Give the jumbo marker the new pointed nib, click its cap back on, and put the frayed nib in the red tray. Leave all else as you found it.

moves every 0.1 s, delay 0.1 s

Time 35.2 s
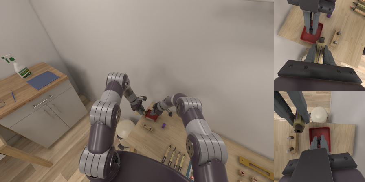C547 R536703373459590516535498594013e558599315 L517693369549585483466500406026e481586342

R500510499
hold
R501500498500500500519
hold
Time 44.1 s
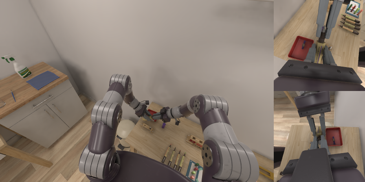C547 R536684354434571524534499594013e569584305 L530692357566571476466500406026e484589342

hold
hold
hold
R503497497
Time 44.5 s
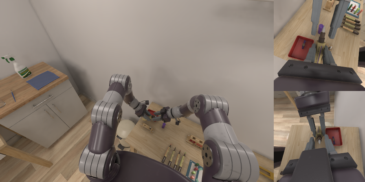C547 R536684354434571524534500594037e569583305 L529692357567571476466500406026e484589342

R507492496
R512490495499500498508
R517491493498500495500
R517498492496500490500
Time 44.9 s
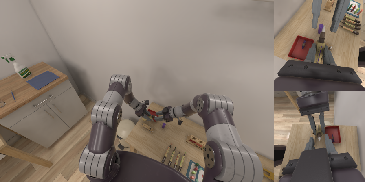C547 R540681352435572523534500594044e570581303 L529692357567571476466500406026e484589342

R514506494495500486500
R512513495494500484500
R511515496494500483500
R511515495494500483500
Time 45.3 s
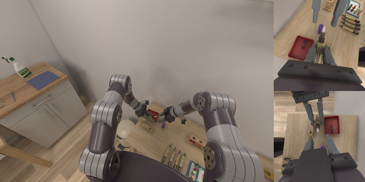C547 R547685350451586517534500594045e569577302 L529692357566571476466500406026e484589342

R512514494494500483500
R512514495494500482500
R512514495494500482500
R512513495494500483500
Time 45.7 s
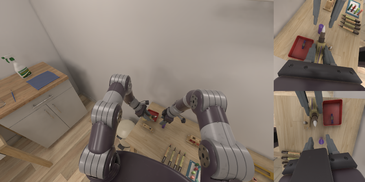C547 R552691348475596509534500594045e564577305 L529692357566571476466500406026e484589342

R511512495494500484500
R509510495496500486500
R507507496497500490500
R504504497498500494500
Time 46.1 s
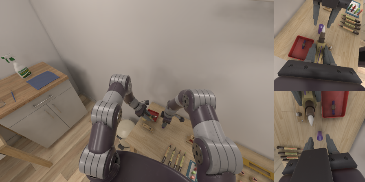C547 R556696347496600501534500594045e558579308 L529692357566571476466500406026e484589342

hold
R501499499
hold
hold
R500504499
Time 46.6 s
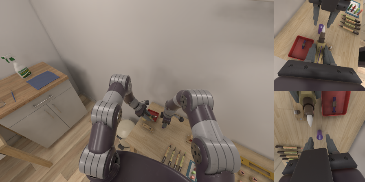C547 R557697347500600500534500594045e557580309 L529692357567571476466500406026e484589342

R500510499
R500516499
R500519498
R500516498
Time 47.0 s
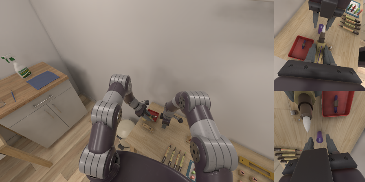C547 R557703347500600500534500594045e557584311 L529692357566571476466500406026e484589342

R500509499
R501504499
hold
hold
